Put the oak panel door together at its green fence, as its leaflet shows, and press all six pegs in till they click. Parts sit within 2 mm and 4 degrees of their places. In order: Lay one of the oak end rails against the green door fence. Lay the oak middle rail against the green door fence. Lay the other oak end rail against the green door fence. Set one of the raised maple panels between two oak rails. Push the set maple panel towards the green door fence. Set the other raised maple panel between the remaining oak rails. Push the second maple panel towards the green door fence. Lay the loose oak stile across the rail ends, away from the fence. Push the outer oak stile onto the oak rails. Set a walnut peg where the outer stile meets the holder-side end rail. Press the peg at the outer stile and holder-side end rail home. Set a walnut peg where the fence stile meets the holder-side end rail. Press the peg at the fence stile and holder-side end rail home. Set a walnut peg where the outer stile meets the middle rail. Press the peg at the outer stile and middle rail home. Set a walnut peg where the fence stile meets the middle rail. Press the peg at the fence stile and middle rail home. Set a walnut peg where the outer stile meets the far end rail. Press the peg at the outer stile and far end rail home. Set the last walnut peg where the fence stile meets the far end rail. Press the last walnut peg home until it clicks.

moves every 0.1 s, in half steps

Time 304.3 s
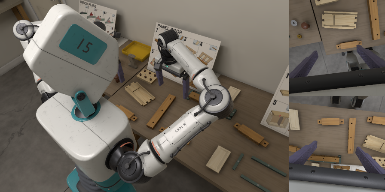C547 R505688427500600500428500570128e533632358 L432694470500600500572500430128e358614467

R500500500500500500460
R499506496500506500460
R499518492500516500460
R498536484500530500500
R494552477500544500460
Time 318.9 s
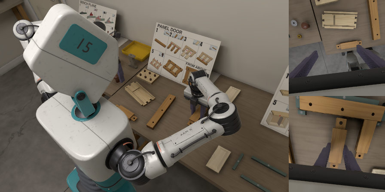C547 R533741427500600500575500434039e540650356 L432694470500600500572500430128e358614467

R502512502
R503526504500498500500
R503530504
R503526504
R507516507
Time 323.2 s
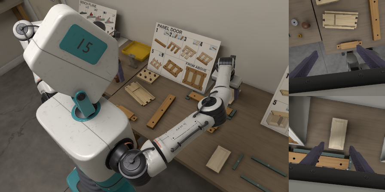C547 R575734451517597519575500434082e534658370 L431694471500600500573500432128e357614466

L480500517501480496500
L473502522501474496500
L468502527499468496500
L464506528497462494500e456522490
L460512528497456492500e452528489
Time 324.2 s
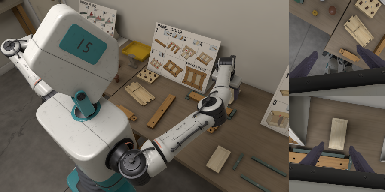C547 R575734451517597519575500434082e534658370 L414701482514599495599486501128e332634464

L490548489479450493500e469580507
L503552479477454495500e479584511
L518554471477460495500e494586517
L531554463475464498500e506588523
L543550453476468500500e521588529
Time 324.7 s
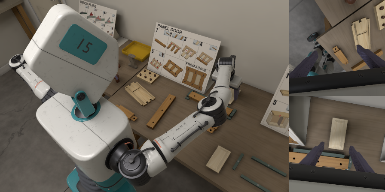C547 R575734451517597519575500434082e534658370 L415714477524596483590485541128e328657467

Re498500500 L552546446476472504500e535584533
L558540441479478505500e548576535
L563532438485484506500e563558539
L561528434487486510500e567548538
L559522434492488513500e579536541
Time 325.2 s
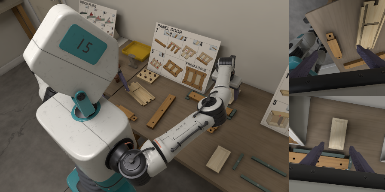C547 R575734451517597519575500434082e534658370 L432726459523592469578501563128e343676477

L553518437496492515500e581524538
L544514443502494514500e584506534
L537514448506496513500e581500528
L530514455510496513500e581490524
L523512464514496512500e576480521
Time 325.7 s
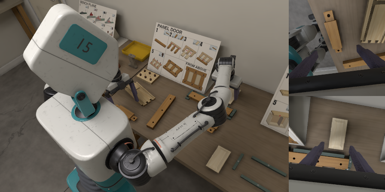C547 R575734451517597519575500434082e534658370 L444731444512596473573510567128e366679486

L516510473516496512500e573474515
L511510480516496512500e565468512
L506508489518496509500e558470507
L505506495517496507500e549472505
L502506498517496506500e545470501
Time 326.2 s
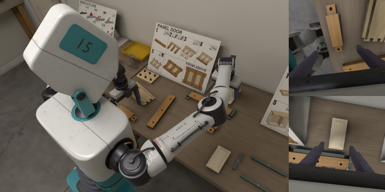C547 R575734451517597519575500434082e534658370 L447733439503599488570506571128e384671489

L500506500515496504500
L500504502510498502500e526480498
L500502502509498503500
hold
hold
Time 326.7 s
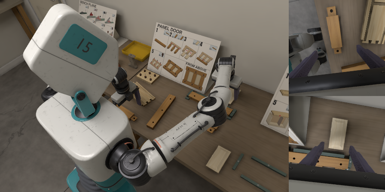C547 R575734451517597519575500434082e534658370 L447734439500600500568500574128e390666489

L500500502
hold
hold
L495512505500500500460
L489526510500500500460
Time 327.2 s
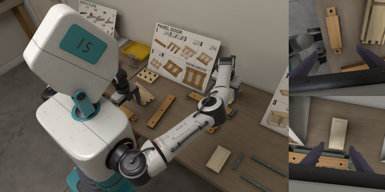C547 R575734451517597519575500434082e534658370 L447735440500600500568500574128e390667489

L489540508500500500460
L491548507
L495542505500500500460
L498530502500500500460
L500516500
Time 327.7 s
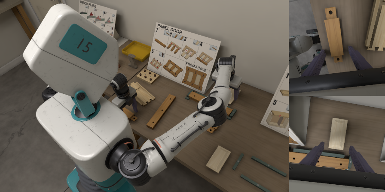C547 R575734451517597519575500434082e534658370 L445746442500600500568500574066e387672489

hold
hold
L500500500500500500460
L500500500500500500460
L500500500500500500460
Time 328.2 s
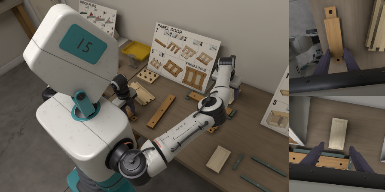C547 R575734451517597519575500434082e534658370 L445747442500600500568500574040e387673489

L500500500500500500490
L500500500500500500490
L500500500500500500490
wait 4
L500482500e500484502
L500464500e502476502
L506448499500504500500e508472501
L516444500500512500500e518470499
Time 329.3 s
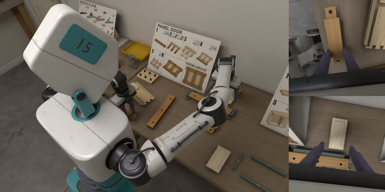C547 R575734451517597519575500434082e534658370 L445741442500600500568500573039e387668489

L544460497500530500500
L572480493500548500500
L596494490500562500500
L610498489502572500500
L614500491502576498500
